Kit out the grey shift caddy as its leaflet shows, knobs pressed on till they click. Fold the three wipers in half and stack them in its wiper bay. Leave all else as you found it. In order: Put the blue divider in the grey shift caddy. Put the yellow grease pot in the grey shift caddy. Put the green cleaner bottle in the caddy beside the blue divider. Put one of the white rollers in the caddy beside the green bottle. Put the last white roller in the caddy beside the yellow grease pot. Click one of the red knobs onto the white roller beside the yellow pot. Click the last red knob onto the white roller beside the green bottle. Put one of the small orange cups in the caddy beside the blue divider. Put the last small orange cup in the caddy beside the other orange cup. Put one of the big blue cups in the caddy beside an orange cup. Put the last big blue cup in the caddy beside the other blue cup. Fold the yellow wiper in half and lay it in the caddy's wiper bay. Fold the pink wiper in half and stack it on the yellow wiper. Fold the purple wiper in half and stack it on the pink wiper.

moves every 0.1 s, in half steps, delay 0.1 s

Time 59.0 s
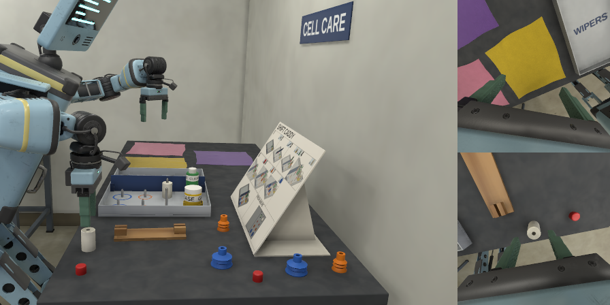C513 R425599477501600500512499401057e362534433 L429567671501600500446501416110e369542711

R500504500501500502500
R500500500
R500500500500500500500
hold
hold
R500506500
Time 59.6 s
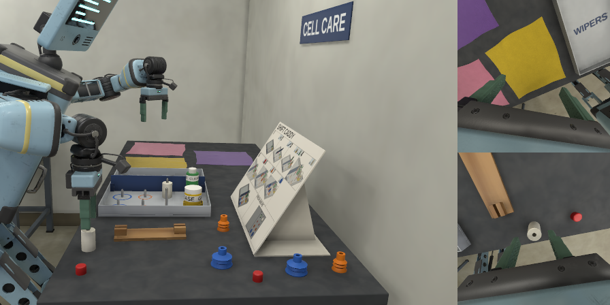C513 R425600477500600500512500401057e363534433 L429567671501600500446501416110e369542711

R500514500500500500497
R500526500
R500534500500500500496e509506500
R500536500e508508499
R502532499
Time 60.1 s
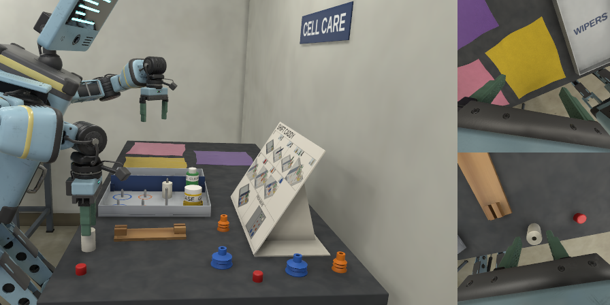C513 R425605477500600500512500401050e364535433 L429567671501600500446501416110e370542711

R500524500
R500516500
R500508500
R500504500
hold
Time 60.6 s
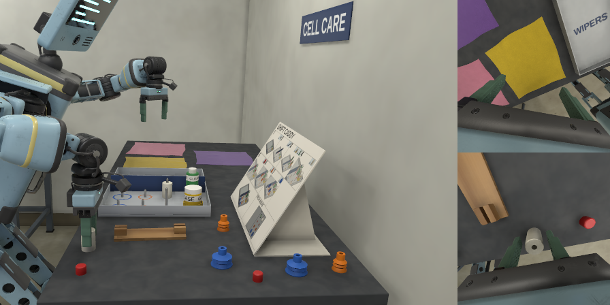C513 R425611477500600499512499401050e366535433 L429567671501600500446501416110e370542711

hold
R500500500500500500496
hold
R500500500500500500496
hold
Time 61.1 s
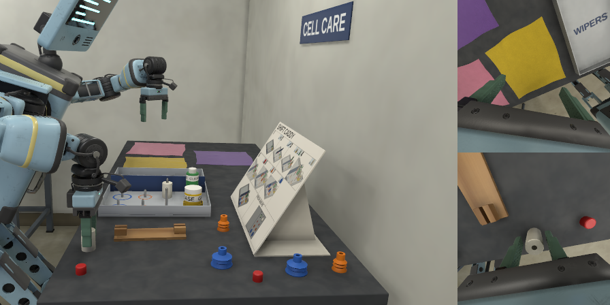C513 R425612477500600499512499401042e366535433 L429567671501600500446501416110e370542711

R500500500500500500496
hold
R500500500500500500496
hold
R500500500500500500496
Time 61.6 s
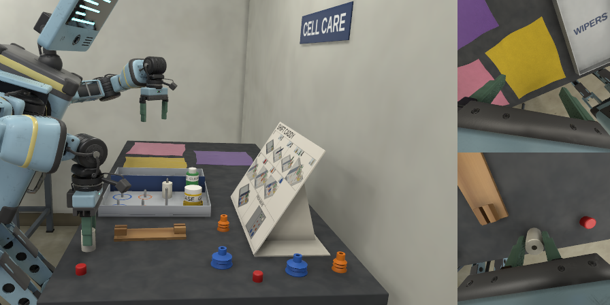C513 R425612477500600499512499401034e366535433 L429567671501600500446501416110e370542711

hold
R500500500500500500496
hold
R500500500500500500496
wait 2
R500494500
R500486500
R500474500
R500462500
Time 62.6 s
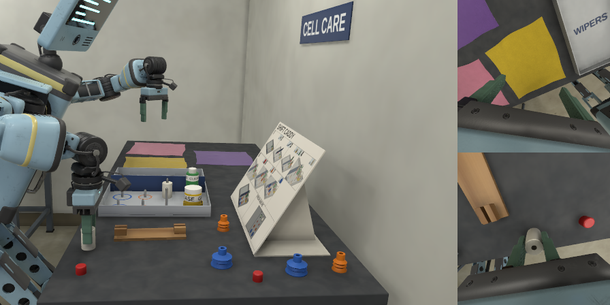C513 R425610477500600499512499401031e365535433 L429567671501600500446501416110e370542711

R500448500
R501436502e489506500
R505432511e506510499
R514434527e534508498
R525454548e569510498
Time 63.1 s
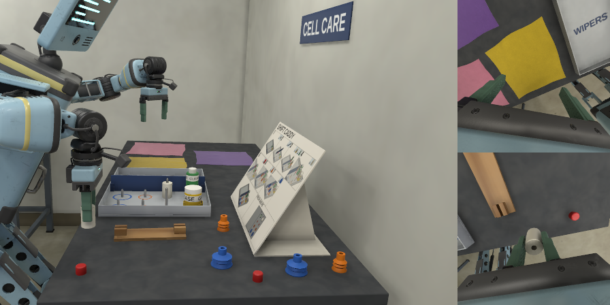C513 R426595478501600500512500401031e363535433 L428567671501600500446501416110e370542711

R533478564e595518502
R539494573e609518509
R539498574500500500500
R538500575
R538500575
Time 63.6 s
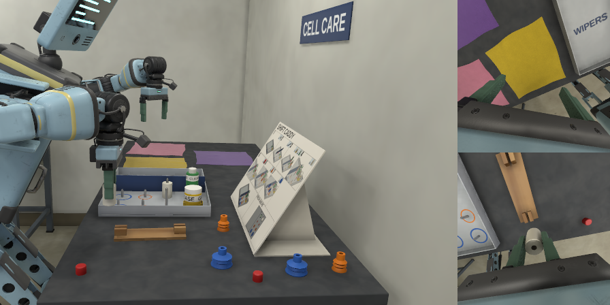C513 R435588495500600500512500401031e388539434 L429567671501600500446501416110e369541711

R537500573
R539500574
R539500574
R538498575
R538498575
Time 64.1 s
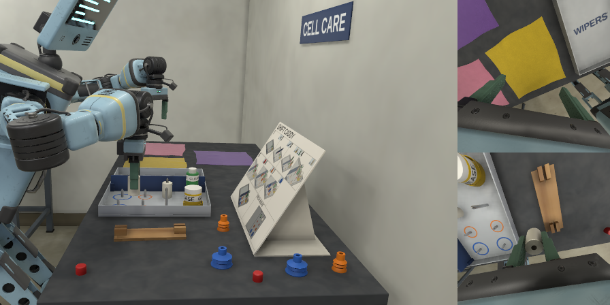C513 R446589516499600500512500401031e416545446 L429567671501600500446501416110e369542711

R538498575
R538500575
R537500573
R536500567
R531500561e541498558
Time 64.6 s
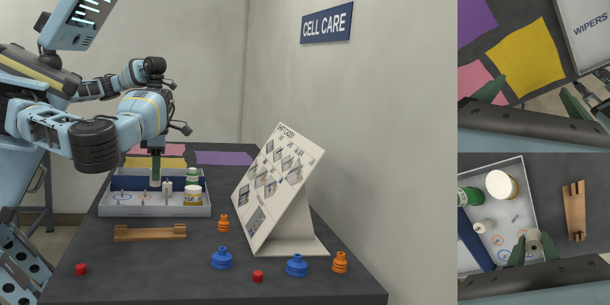C513 R456588536499600500512500401031e436550464 L429567671501600500446501416110e369542711

R522510545
R515518528
R508518514
R502514504
R500508500
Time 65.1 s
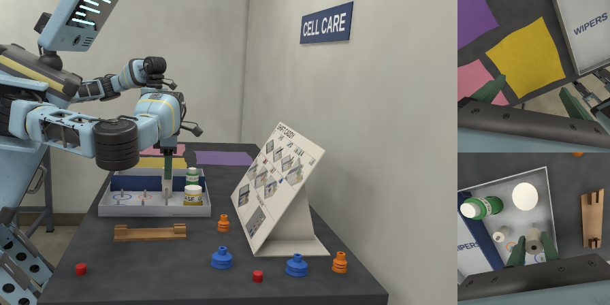C513 R462592547499600500512500401031e442551474 L429567671501600500446501416110e370542711

hold
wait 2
R497502499
R497504499
R499506498
R500508500
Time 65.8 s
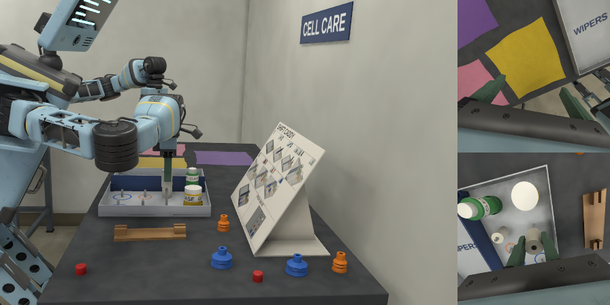C513 R462593547500600500512500401031e442552474 L429567671501600500446501416110e370542711

R500510500
R500510500
R500508500
R500508500
R500506500
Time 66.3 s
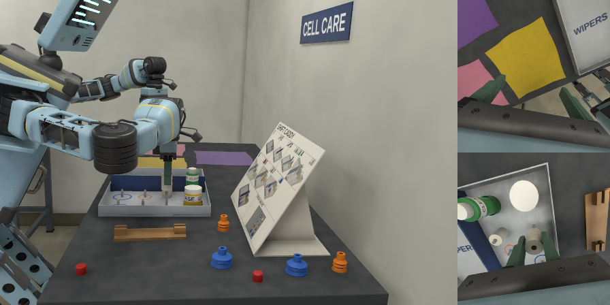C513 R462596547499600500512500401031e442553474 L429567671501600500446501416110e370542711

R500504500
hold
R500502500
hold
hold
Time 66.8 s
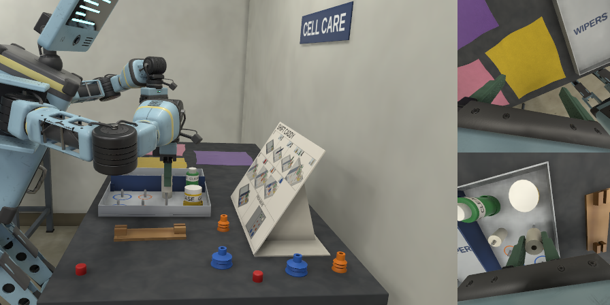C513 R462597547500600500512500401031e442553474 L429567671501600500446501416110e370542711

hold
R500502500
R500504500
R500510500
R500516500
R500520500
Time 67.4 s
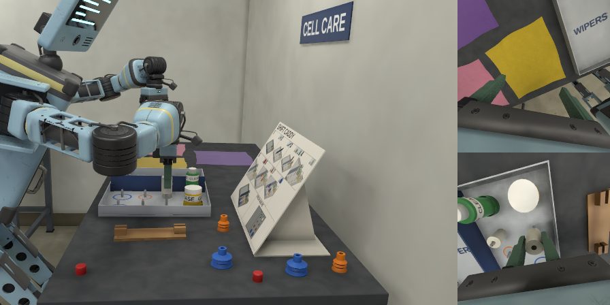C513 R462598547500600500512500401031e442554474 L429567671501600500446501416110e370542711

R500524500
R500528500
R500528500
R500526500
R500526500
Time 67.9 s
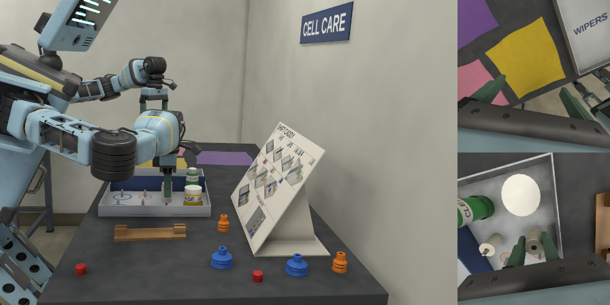C513 R462606547500600500512500401031e441557473 L429567671501600500446501416110e370542711

R500522500
R501516502
R498512501
hold
R500504500
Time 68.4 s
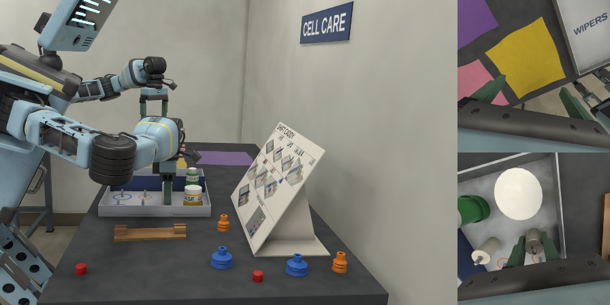C513 R462610547500600500512500401031e440559473 L428567671501600500446501416110e370542711

hold
hold
R500502500500500500510
R500500500500500500518
hold
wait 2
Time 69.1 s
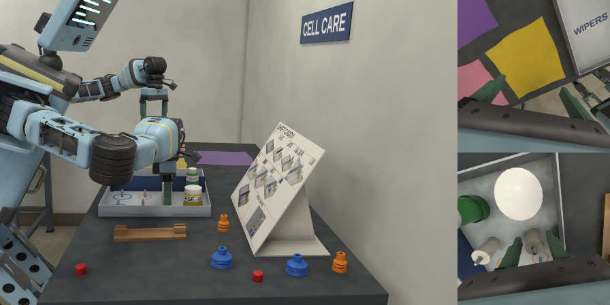C513 R462610547500600500512500401049e440559473 L429567671501600500446501416110e370542711

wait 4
R500494500
R500486500
R499472498
R499458498e504474498
R498442496
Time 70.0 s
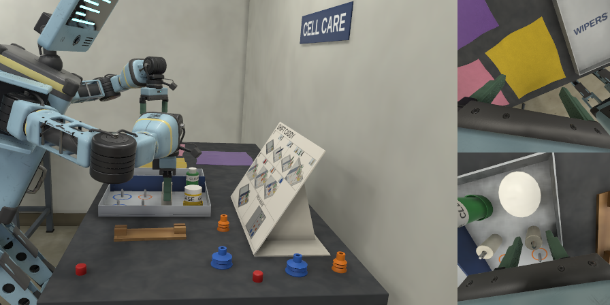C513 R461606547500600500512500401049e441558473 L429567671501600500446501416110e370542711

R497436488
R488450464
R481472436
R475488419
R474498415
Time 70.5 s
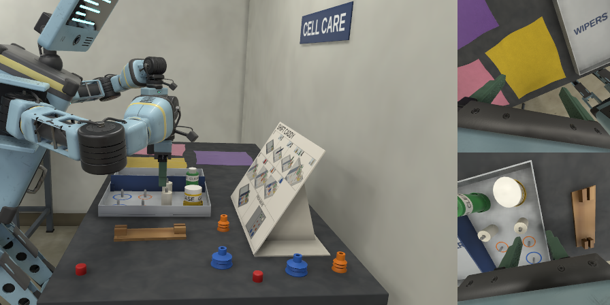C513 R458593537500600500512500401049e437551466 L429567671501600500446501416110e370542711

R472504416
R473504418
R474502417
R474502415
R474504415
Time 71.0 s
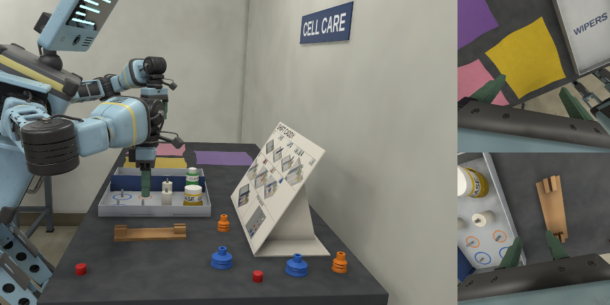C513 R451593514500600500512500401049e418548447 L429567671501600500446501416110e370542711

R473504418
R474502417
R474502417
R474502417
R474502417e411480482
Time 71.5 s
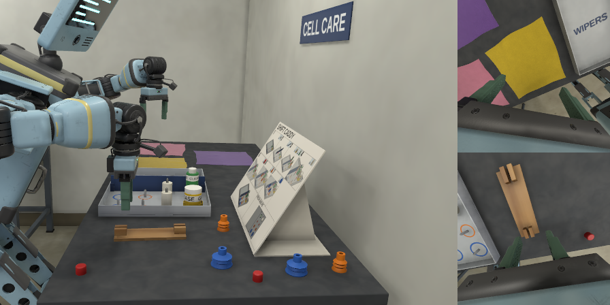C513 R443594490500600500512500401049e392540435 L429567671501600500446501416110e370542711

R474504417
R474502417
R474502417
R474502417e429488503
R474504417e434492505
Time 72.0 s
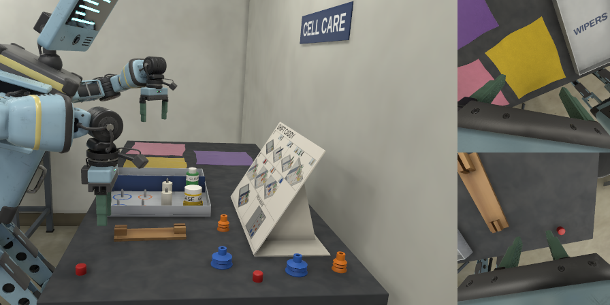C513 R436595467500600500512500401049e369534433 L428567671501600500446501416110e369542711

R475506419e444492507
R482522434
R485540452500500500497
R493548475
R499544492
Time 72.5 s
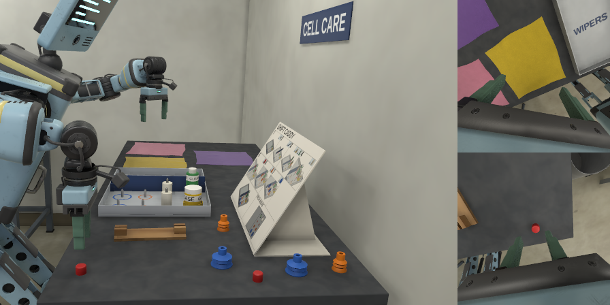C513 R430601449500600500512500401046e356532434 L429567671501600500446501416110e369542711

R501532502
R500518500
R500508500
hold
hold
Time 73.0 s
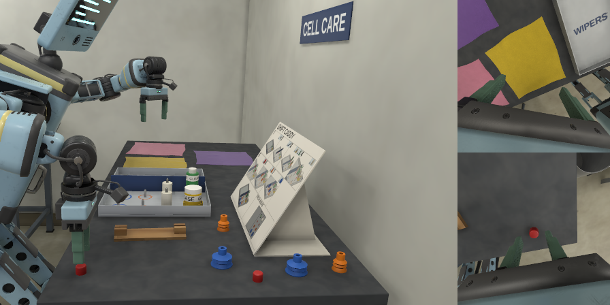C513 R430607449500600499512499401046e357532434 L428567671501600500446501416110e370542711

R500504500
R500508500500500500497
R498514501e502508499
R498520501
R498524501
R497526499500500500496
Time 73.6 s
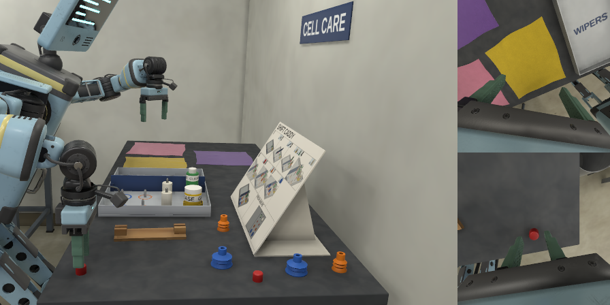C513 R430610449500600499513499401043e358533434 L429567671501600500446501416110e370542711

R499524498
R500518500
R500512500
R500508500
R500506500
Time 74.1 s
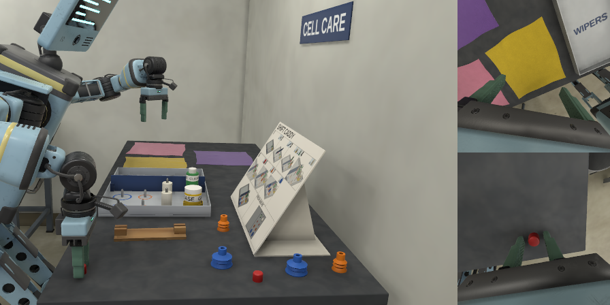C513 R429616449500600499513499401039e359533434 L429567671501600500446501416110e370542711

hold
hold
hold
R500500500500500500461
hold
hold
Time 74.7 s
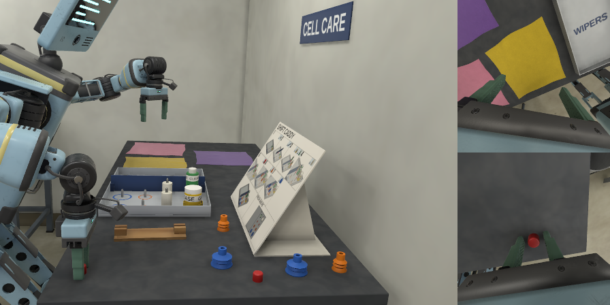C513 R429617449500600499513499401033e360533434 L429567671501600500446501416110e370542711

hold
hold
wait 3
R500494500
R500484500
R500472500
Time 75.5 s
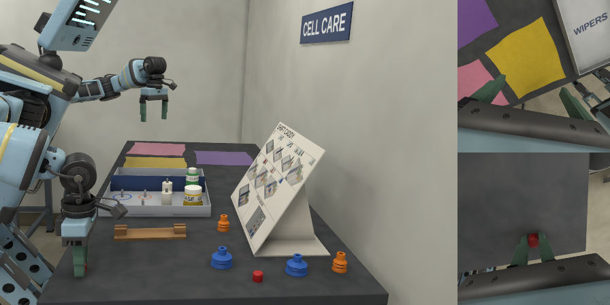C513 R429616449500600499513499401021e359533434 L429567671501600500446501416110e370542711

R500458500e486500502
R497444499e479500503
R501432502e484496503
R505426515e496494502
R511432535e510498498
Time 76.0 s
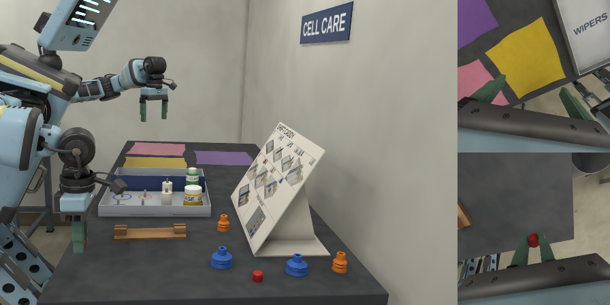C513 R430601450500600499512499401021e355533434 L428567671501600500446501416110e370542711

R517456558e531500495
R522480575e550504493
R526496583e565512493
R526500583e573516496
R526500583500500500500e579518500
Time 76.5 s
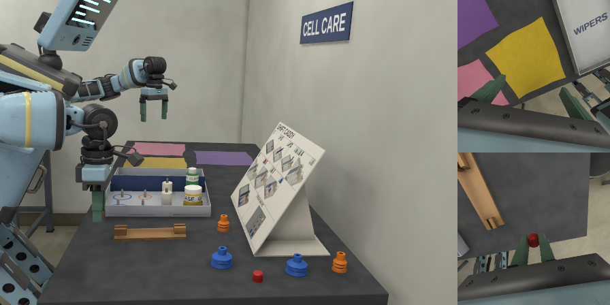C513 R435593468500600499512499401021e365533433 L429567671501600500446501416110e370542711

R526500583
R527500582
R526500583
R526500583
R527500582
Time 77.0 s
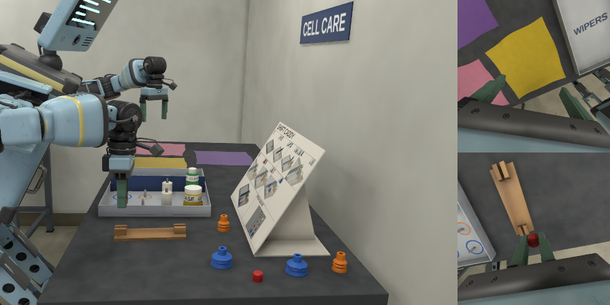C513 R443593491500600500512500401021e388539434 L429567671501600500446501416110e370542711

R527500582
R526500583
R526500585
R528498584e585520554
R527498582
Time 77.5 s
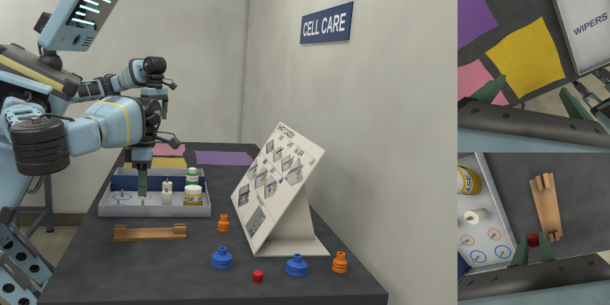C513 R451593514499600500512500401021e414547445 L429567671501600500446501416110e370542711

R526500583
R526500583500498500500
R526498583
R524500579
R523502571
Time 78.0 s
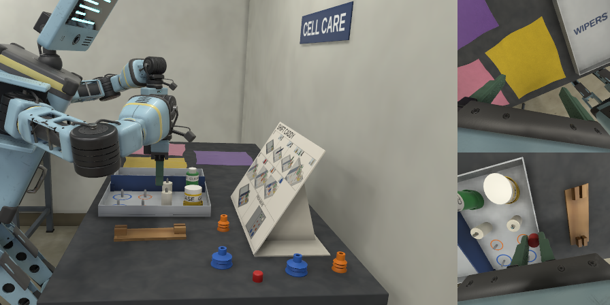C513 R458593537499600500513500401021e434552463 L429567671501600500446501416110e369542711

R517512549
R509524531e515506524
R504524514
R502514504
R500508500
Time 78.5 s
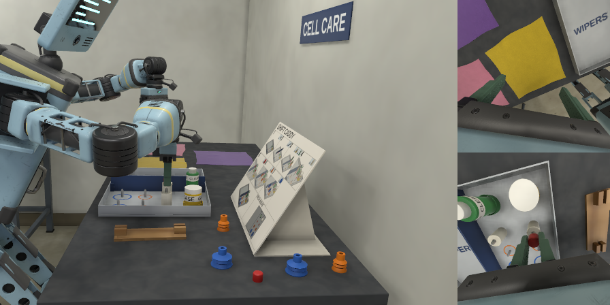C513 R461597547499600500513500401021e442554474 L429567671501600500446501416110e370542711

hold
hold
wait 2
R497504499
R497506499
R500508500
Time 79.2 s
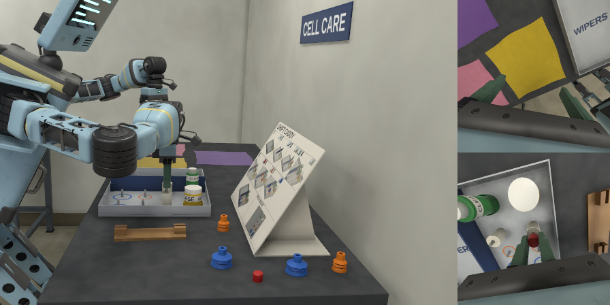C513 R461598547499600500513500401021e441555474 L429567671501600500446501416110e370542711

R500508500
R500508500
R500508500
R500508500
R500506500
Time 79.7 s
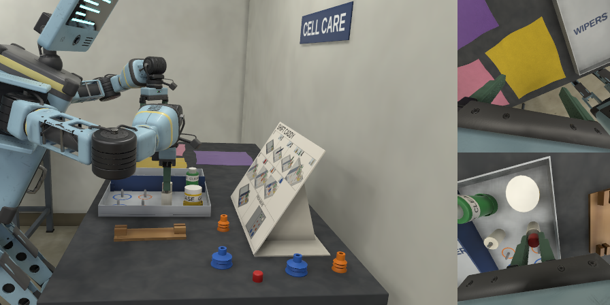C513 R461600547500600500513500401021e441556474 L429567671501600500446501416110e370542711

R500504500
R500502500
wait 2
R500502500
R500504500
R500504500
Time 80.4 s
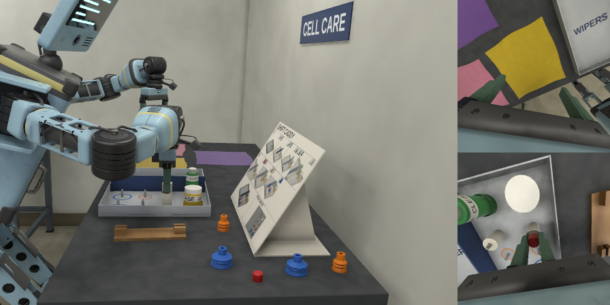C513 R461601547499600500513500401021e441556473 L429567671501600500446501416110e370542711

R500504500
R500506500
R500508500
hold
R500510500
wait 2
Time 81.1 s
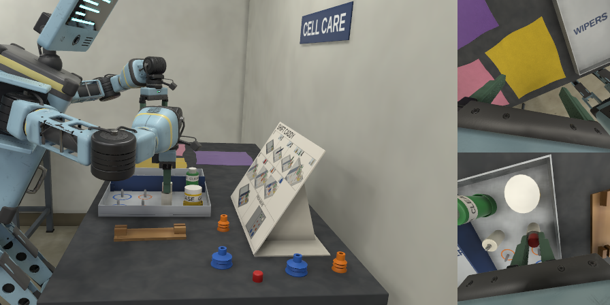C513 R461602547500600500513500401021e441557473 L428567671501600500446501416110e370542711

hold
R500512500
R500514500
R500516500
R500518500
R498518501
R498520501
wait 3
R498522501
R498524501
R498528501
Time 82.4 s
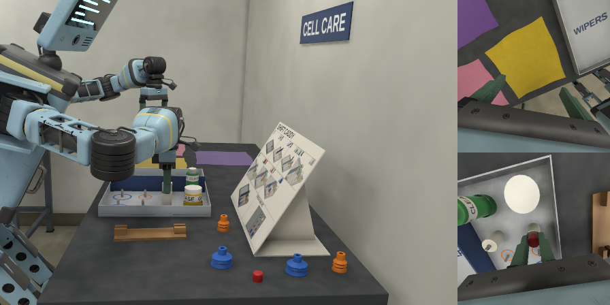C513 R461602547500600500513500401021e441557473 L428567671501600500446501416110e370542711

R498530501
R498532501
R498534501
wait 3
R498532501
R498530501
R498524501
R498520501
R498514501
R498508501
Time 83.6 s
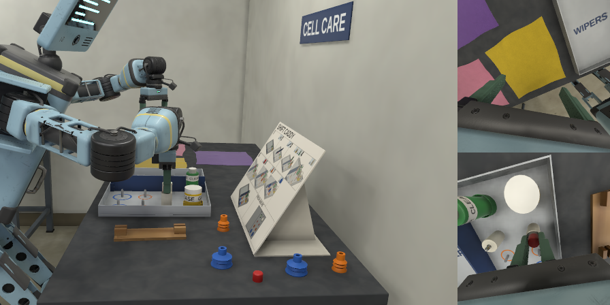C513 R461602547500600500513500401021e441557473 L428567671501600500446501416110e370542711

R498504501
R498500501
R498496501
hold
R498494501
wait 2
R498498501500500500510
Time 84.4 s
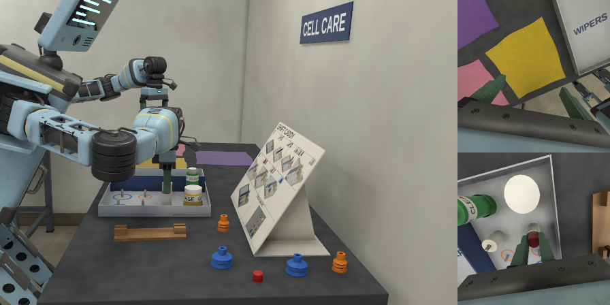C513 R461602547500600500513500401021e441557473 L429567671501600500446501416110e370542711

R498500501500500500519
hold
hold
hold
hold
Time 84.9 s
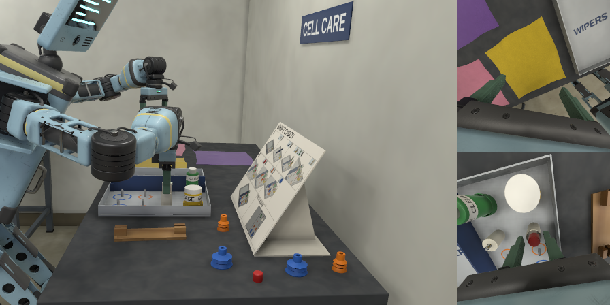C513 R461602547500600500513500401040e441557473 L429567671501600500446501416110e370542711

hold
R500496500
R500488500
R500478500
R500468500500500500503
R500456500
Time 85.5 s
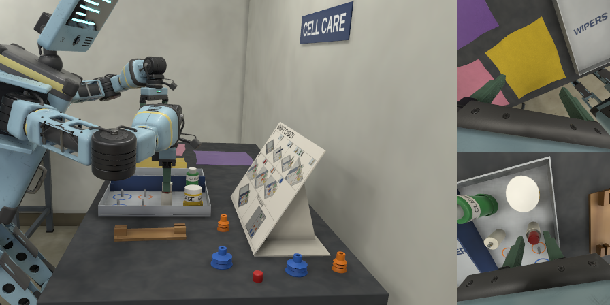C513 R461599547500600500513500401040e441556474 L429567671501600500446501416110e370542711

R500448500498500501503
R500452500e506474504
R500462500e503476503
R499476498e501482497
R500486500e501484497
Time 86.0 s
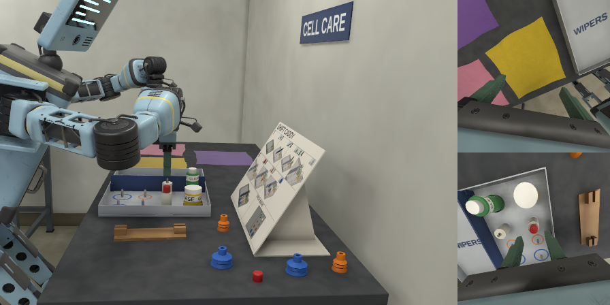C513 R461587547499600500513500401043e443550475 L429567671501600500446501416110e370542711

R500494500e500486500
Re498486496
hold
hold
hold
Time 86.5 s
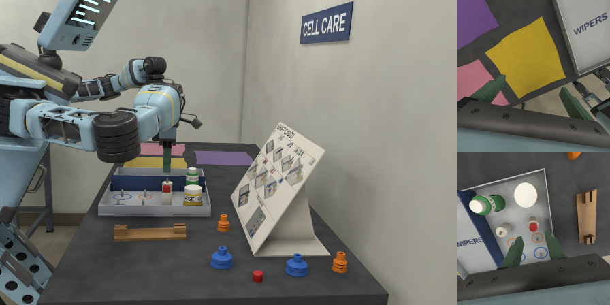C513 R461585547499600499513500401043e443547474 L428567671501600500446501416110e369542711

hold
hold
B500498501
B501494502
B502489504
B502484506
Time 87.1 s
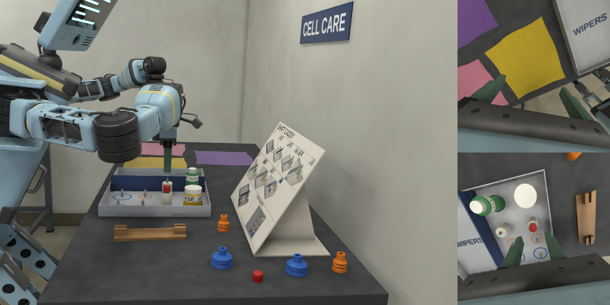C513 R462585546499600499513500401043e443547474 L429567670501600500446501416110e370542710

B503480507
B504477508
B504474509
R502500499 B504470511
B505468512
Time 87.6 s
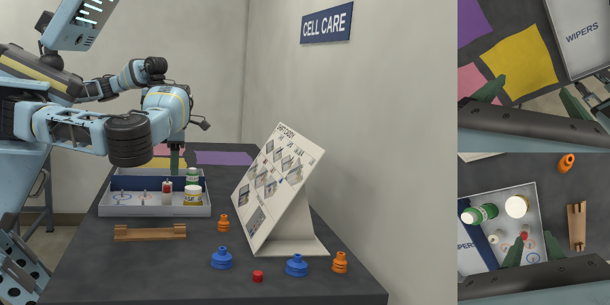C513 R468585539499600499516500401043e451547467 L431567662501600500449501414110e371542701

B505466512
B506464513
B506463514
B506463514
B505463513
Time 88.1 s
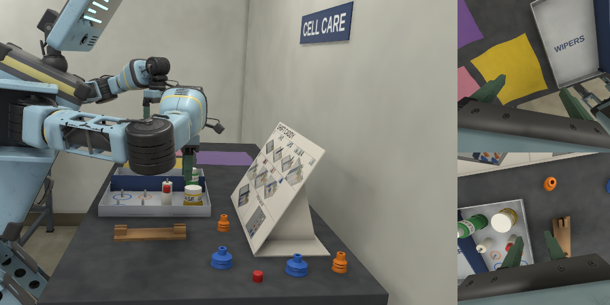C513 R479585527499600499521500402043e465547455 L436567648501600500453501412110e373542685

B505464513
B506465513
B506467512
B505469511
B504472510
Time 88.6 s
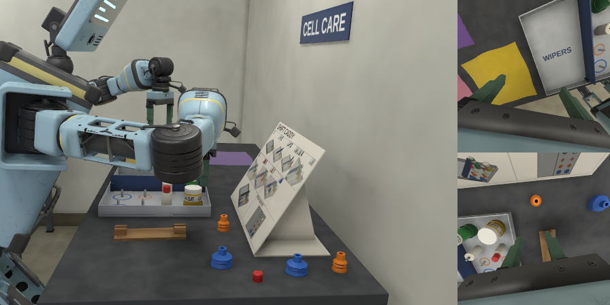C513 R491585516499600499526500404043e482547442 L441567635501600500458501409110e377542666

B503475509
B503478508
B503482507
B502486505
B501491503
